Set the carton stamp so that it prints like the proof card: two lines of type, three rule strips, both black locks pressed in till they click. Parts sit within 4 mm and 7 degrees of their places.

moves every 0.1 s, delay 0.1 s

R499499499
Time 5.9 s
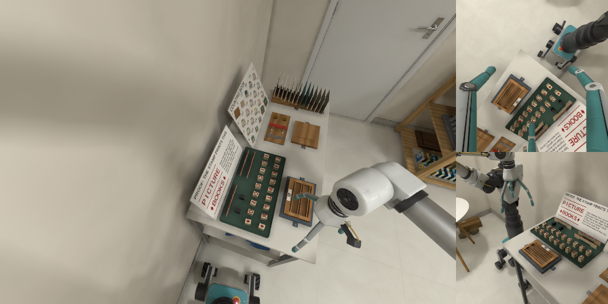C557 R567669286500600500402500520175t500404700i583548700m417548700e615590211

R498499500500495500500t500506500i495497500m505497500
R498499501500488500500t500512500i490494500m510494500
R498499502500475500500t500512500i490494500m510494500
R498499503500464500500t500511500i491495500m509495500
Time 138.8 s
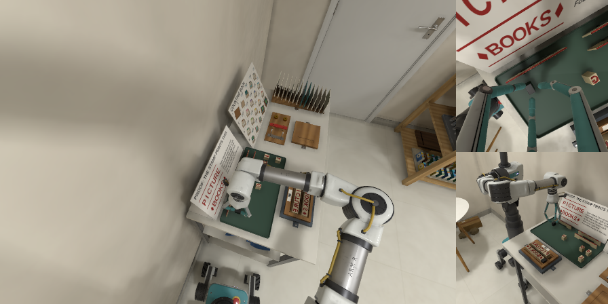C557 R512724316502600505598497519033t500477700i520511700m480512699e595636290

hold
R499505500501502500500
R499510500501503500500
R499513499500503499500
R499510499
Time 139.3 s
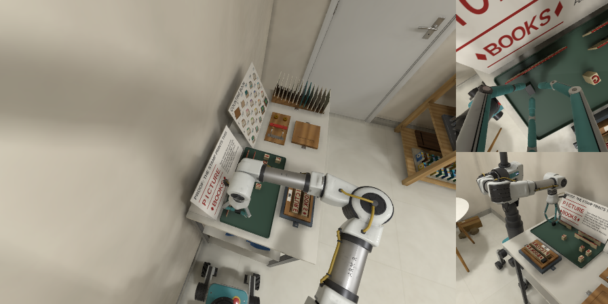C557 R512725317502600506598497518033t500477700i520511700m480512699e595636290

R499506499
hold
hold
hold
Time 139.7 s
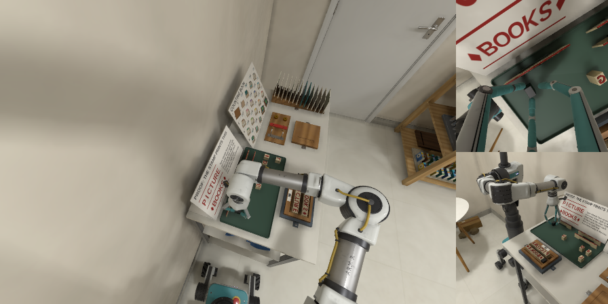C557 R512728316503600506599496516033t500477700i520511700m480512699e594638291

Rt500504500i497499500m502498500
Rt500509500i492496500m507496500
Rt500503500i499499500m502499500
Rt500503498i496497498m505496498
R499499500
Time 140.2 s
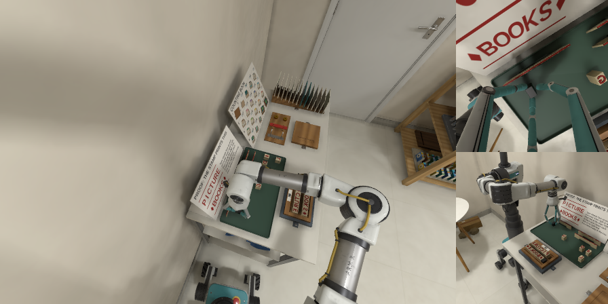C557 R512728316503600506599497516026t500481700i514509700m482512700e594638291

Rt500506499i494497499m507494498
R499497500t500507499m506494499
R499489499
R499479499e504488495
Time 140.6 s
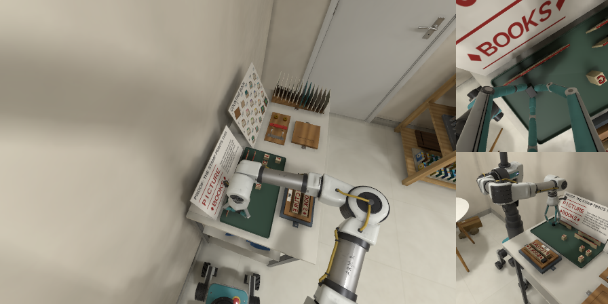C557 R512728317503600506599496516022t500481700i511506698m483512700e594638291

R501466500e506483492
R505459502m505492497e510482489
R519465508501500501500e520488483
R533477513e531497478
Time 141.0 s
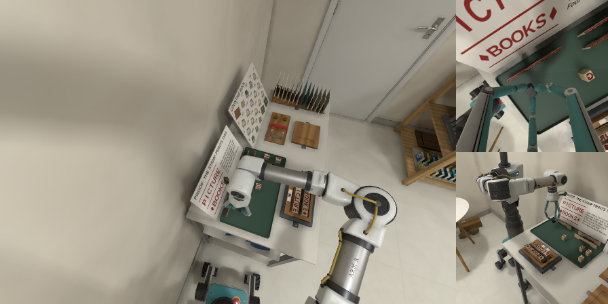C557 R512719317503600506599497516021t500482700i510506698m483512700e595633289

R547490519501500502500e537505474
R554496522e539510472
R557498524501500502500e539513470
R558499524e536512470
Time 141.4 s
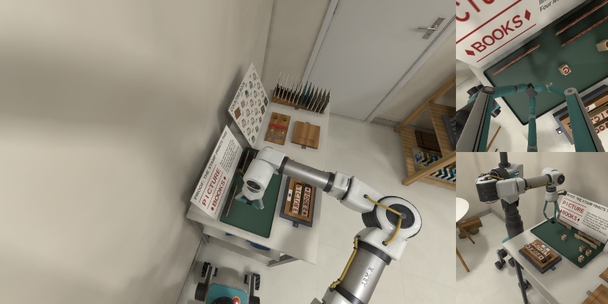C557 R526713323500600507599499516021t500482700i510506698m482511700e606633281

R558499524501500501500e532512471
R558499524501500501500e528510472
R558498524501499501500
R558498524501499501500
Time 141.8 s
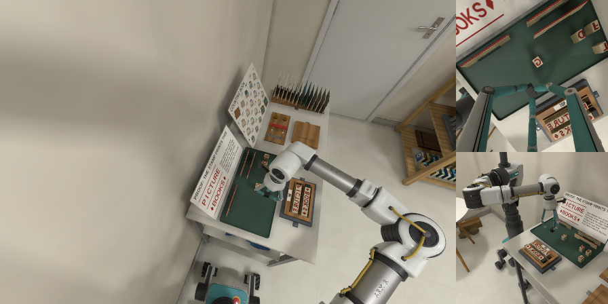C557 R546713332498600508599501517021t500482700i510506698m482511700e617637271

R558499524501500501500
R557499524502500502500
R557499524
R556499523502500501500
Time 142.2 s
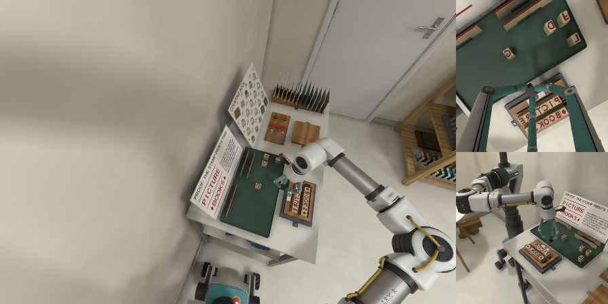C557 R567713341495600508598503517021t500482700i510506698m482511700e624640264

R551503521501500501500
R542508517501500501500t500505499i500500499
R527514511
R512517505e502507499
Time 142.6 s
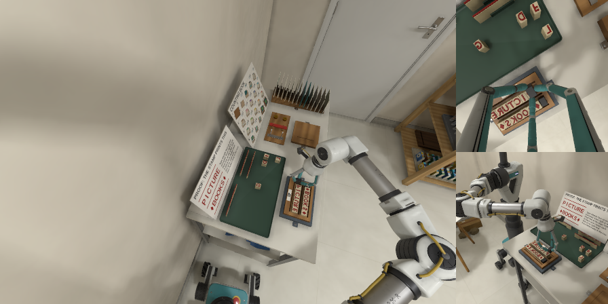C557 R585715349493599510598505517021t500482700i510506698m482511700e626644261

R502514501
hold
hold
hold
